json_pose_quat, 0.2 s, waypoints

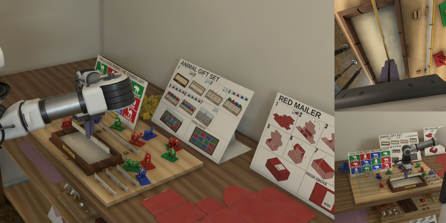R 636 153 85, 0 -3 -100, 100 0 0, 2. Base. Camera -77 -1132 913, 58 68 -44, 78 -62 5
{"arm": {"position": [0.636, 0.153, 0.085], "rotation": [0.009, 0.707, 0.708, -0.011], "gripper": 0.002}, "base": [0.000, 0.000, 0.000]}

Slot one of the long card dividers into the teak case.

{"arm": {"position": [0.636, 0.153, 0.082], "rotation": [0.014, 0.707, 0.707, -0.012], "gripper": 0.004}}
